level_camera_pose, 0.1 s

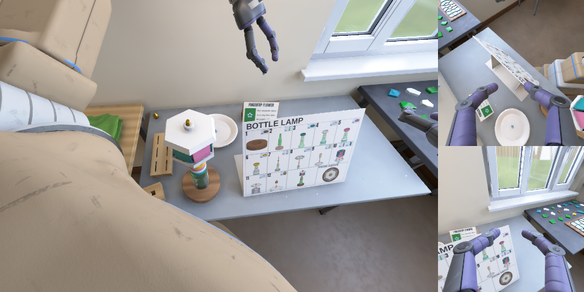R 443 269 269, 30 34 89, 95 1 -32, 38, tips 0 -27 146, 0 27 146. L 128 239 431, 52 79 -33, -56 2 -83, 45, tips 0 31 146, 0 -31 147. Base. Head 40 55. Camera 664, 0 82 57, 100 0 0
R611567317530534589595501468038t500500500i500500500 L532560358552579467444502417045t500500500i500500500 B500500500 E500500

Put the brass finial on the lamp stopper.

hold
